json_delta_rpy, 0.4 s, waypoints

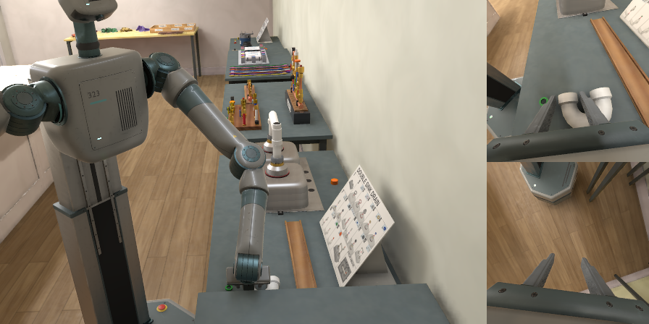R 393 -588 289, 0 0 -100, 99 17 0, 67. L 489 155 28, -42 49 -76, 77 64 0, 59. Base. Camera 1219 -697 984, -59 69 -42, 77 63 -4

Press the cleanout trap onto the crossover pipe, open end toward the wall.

{"right": {"position": {"x": 0.1, "y": 0.0, "z": -0.2}, "rotation": {"roll": -0.1, "pitch": 0.0, "yaw": 0.0}}, "left": {"position": {"x": -0.1, "y": 0.3, "z": -0.7}, "grip": 0.15}}
